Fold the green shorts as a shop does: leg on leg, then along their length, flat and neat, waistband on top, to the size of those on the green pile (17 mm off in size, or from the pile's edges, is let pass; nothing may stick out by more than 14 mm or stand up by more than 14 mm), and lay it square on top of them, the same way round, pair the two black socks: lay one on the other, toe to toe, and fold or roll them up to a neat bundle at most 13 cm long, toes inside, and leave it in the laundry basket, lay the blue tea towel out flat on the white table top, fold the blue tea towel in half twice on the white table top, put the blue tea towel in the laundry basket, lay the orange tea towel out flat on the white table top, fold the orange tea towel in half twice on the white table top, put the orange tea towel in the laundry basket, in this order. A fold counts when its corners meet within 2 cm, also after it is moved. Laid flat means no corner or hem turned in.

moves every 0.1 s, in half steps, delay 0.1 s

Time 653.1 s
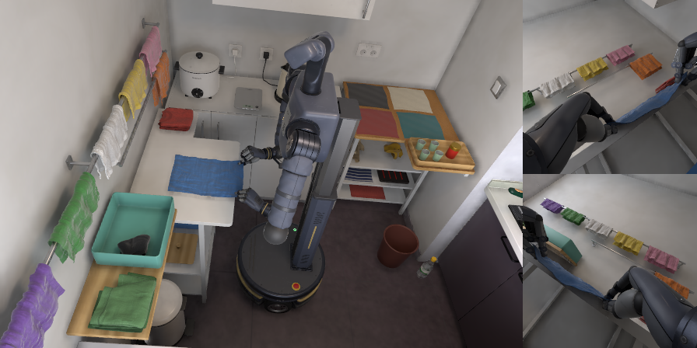C547 R500842588419547465457412482000t514539625i516552626m506544569r490540561l479540556e560782661 L499842535421547540542588479000t515458625i517445626m506456566r491460559l479460553e534790450

R496492501500502494500m500500497r500500497l500500498 L496492499499500496500
R491482502499502489500m500500497l500500498 L490482499499500489500m500499498
R483470502498500483500m500500497r500501498l500501498 L482472499498500483500r499499499l500499499
R477464502500500477500 L475464499500498479500m500499499
R470462502499500475500t503523491i504478490m500501498l500501499 L471462500499500475500t502477491i504525489r499499499
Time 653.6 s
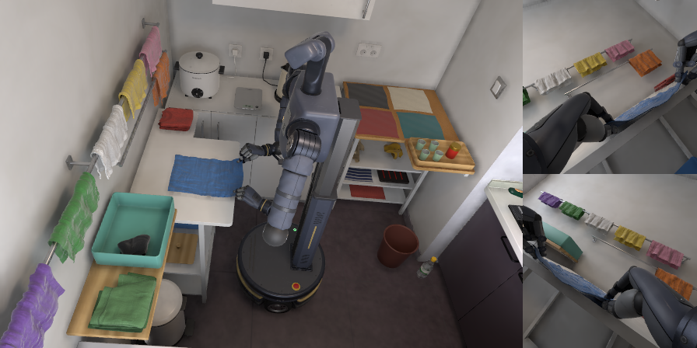C547 R498837588424555466448416482000t514539625i516552626m506544564r491540558l479541552e560778665 L496837535426554540550584478000t515458625i517446626m506456563r490459557l478459551e533787447

R470462504499500475500t503524491r499501499l500501499 L468462502499500473500t501484495i502518493r500499499
R468462504499500473500i504477490m500501499 L466462503499500473500t501486495i502516494r500498499
R466462503499500473500t503524490r499501499 L466462503499500473500
R464462503499500473500t503525490i504476489r500502499 L464462503499500473500e471468477
R462464504499500473500i504476489 L462464504499500473500
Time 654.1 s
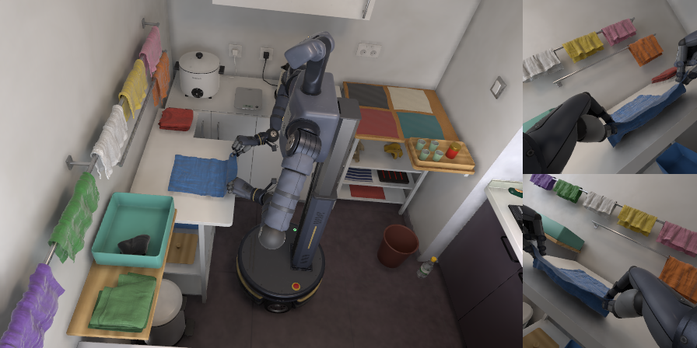C547 R490828589439572465429432483000t514539625i517552626m506545563r490542556l478542551e558768673 L488828536442571539569569478000t514459625i516446626m506455563r490457556l478458551e529779438

R462464504499500473500 L462464504499500473500t502486496
R462464504497500472500 L462464504499500473500
R462462504497500472500 L464462503499500473500
R464462504499500473500 L464462503499500473500
R462460504499500473500 L462462502499500473500
